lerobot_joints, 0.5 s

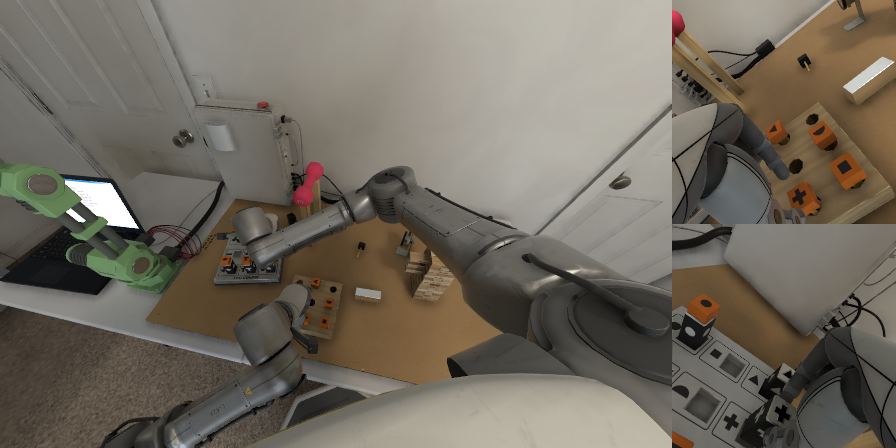R joints 69 21 -90 95 33 -86 114, 639 45 95, 1 0 -100, 96 -27 1, 11, tips 15 31 134, 16 69 135, 7 49 68, -11 46 60. L joints 15 21 -69 135 -6 -94 47, 368 -10 88, 0 0 -100, -87 50 0, 18, tips 15 -27 134, 16 -75 136, 7 -46 80, -11 -43 72. Torso joints 751. Base. Head -18 48. Camera 130 -24 698, 63 -21 -74, -31 -95 0
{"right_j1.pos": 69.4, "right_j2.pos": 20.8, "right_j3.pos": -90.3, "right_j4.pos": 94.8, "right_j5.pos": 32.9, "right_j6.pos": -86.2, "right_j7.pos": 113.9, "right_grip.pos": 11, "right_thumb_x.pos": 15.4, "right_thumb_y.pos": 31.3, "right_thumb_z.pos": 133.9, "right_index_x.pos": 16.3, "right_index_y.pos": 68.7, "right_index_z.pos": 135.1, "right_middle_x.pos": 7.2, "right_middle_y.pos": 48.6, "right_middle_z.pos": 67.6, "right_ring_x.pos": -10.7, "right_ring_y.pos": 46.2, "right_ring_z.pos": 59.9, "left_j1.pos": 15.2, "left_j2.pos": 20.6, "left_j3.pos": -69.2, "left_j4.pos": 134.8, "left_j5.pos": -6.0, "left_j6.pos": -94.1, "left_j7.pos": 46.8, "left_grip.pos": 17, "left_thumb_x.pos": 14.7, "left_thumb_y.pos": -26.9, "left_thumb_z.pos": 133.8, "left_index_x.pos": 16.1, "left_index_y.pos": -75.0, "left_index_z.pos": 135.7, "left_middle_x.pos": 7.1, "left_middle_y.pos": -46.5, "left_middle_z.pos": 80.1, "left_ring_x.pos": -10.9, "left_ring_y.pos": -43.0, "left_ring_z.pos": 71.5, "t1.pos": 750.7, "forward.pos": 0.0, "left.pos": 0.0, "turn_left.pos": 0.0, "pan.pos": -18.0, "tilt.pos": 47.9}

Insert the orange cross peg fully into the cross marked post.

{"right_j1.pos": 69.1, "right_j2.pos": 20.9, "right_j3.pos": -90.3, "right_j4.pos": 94.7, "right_j5.pos": 32.7, "right_j6.pos": -86.0, "right_j7.pos": 113.8, "right_grip.pos": 0, "right_thumb_x.pos": 15.9, "right_thumb_y.pos": 50.3, "right_thumb_z.pos": 127.9, "right_index_x.pos": 18.9, "right_index_y.pos": 50.9, "right_index_z.pos": 129.2, "right_middle_x.pos": 7.2, "right_middle_y.pos": 48.1, "right_middle_z.pos": 68.1, "right_ring_x.pos": -10.6, "right_ring_y.pos": 45.4, "right_ring_z.pos": 60.6, "left_j1.pos": 15.1, "left_j2.pos": 20.6, "left_j3.pos": -69.3, "left_j4.pos": 134.3, "left_j5.pos": -6.2, "left_j6.pos": -93.6, "left_j7.pos": 46.8, "left_grip.pos": 17, "left_thumb_x.pos": 14.2, "left_thumb_y.pos": -26.9, "left_thumb_z.pos": 133.7, "left_index_x.pos": 15.9, "left_index_y.pos": -74.6, "left_index_z.pos": 135.6, "left_middle_x.pos": 7.0, "left_middle_y.pos": -46.6, "left_middle_z.pos": 80.3, "left_ring_x.pos": -10.9, "left_ring_y.pos": -43.0, "left_ring_z.pos": 71.2, "t1.pos": 750.7, "forward.pos": 0.0, "left.pos": 0.0, "turn_left.pos": 0.0, "pan.pos": -18.0, "tilt.pos": 47.9}
